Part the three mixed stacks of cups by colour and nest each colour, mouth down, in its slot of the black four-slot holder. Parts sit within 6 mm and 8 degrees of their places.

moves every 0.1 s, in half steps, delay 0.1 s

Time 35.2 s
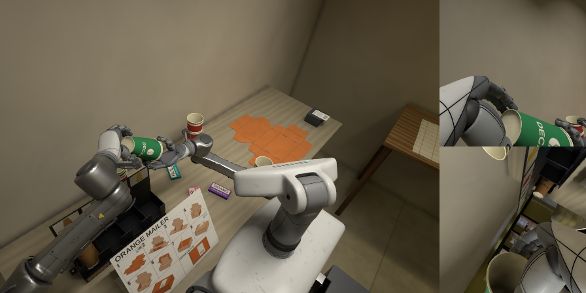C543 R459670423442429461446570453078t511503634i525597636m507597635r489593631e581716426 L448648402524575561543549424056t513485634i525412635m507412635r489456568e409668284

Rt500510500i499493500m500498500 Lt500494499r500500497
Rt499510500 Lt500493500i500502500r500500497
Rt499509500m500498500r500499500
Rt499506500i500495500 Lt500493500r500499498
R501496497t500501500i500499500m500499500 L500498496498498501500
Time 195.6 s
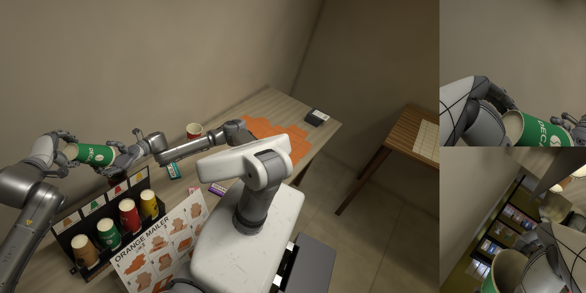C543 R420670410452429449458570442078t511505634i525600635m506599636r488594631e542681469 L409648391524577559540548422051t513484634i525417635m507416635r489455562e404665263

R504500500t499496500i499505500m500504500r500505500 L500496496t499494499i500504500
R508506503t498490500i499508500m500507500r500511500 L498492492t499494499
R516512515502498499500t498489500i500509500m500510500r500512500 L499488487t499494500
R524518533508496494500t498490499i500506499m500509499r500510500e515460518 L499488483497506503500t499494499
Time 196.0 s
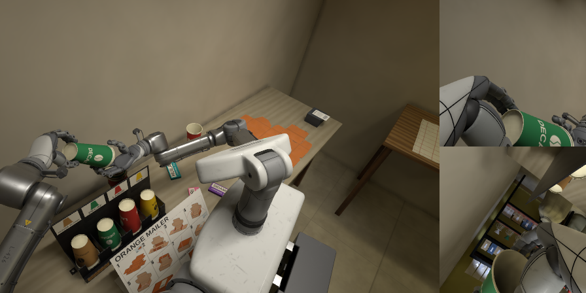C543 R421671411452429449458570442093t510497634i524608635m506605636r488603631e544680469 L409647390524577559540548422051t513484634i526417635m507416635r489455562e404664262

R536520559518492487500r500508500 L503498479494514511500t499492499i500505499m500504499
R547520584529488482500i500501500 L512516479489522520500t499492499
R559518601538484478500m500501500 L524536480486532526500t499492499
R570514611547484478500e531374525 L536552483482540532500t499492500
